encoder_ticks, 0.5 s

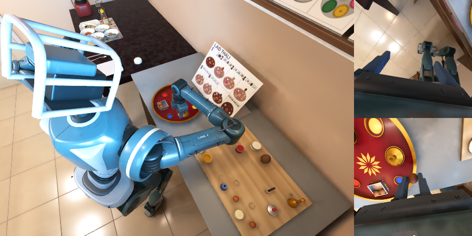R joints 82 41 -87 116 83 -91 111, 393 -132 92, 0 -1 -100, -59 -81 0, 24. L joints 110 91 -80 140 -67 109 -128, 247 329 238, 0 0 -100, 0 -100 0, 110. Torso joints 338. Base. Camera -77 -417 848, 48 31 -82, 53 -85 -1
2976,2511,1064,3366,2994,1010,3309,24,3297,3087,1139,3637,1288,3290,596,110,338,0,0,2048

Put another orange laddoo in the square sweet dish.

2968,2255,1046,3129,2968,1027,3337,23,3296,3088,1138,3638,1287,3288,595,110,338,0,0,2048
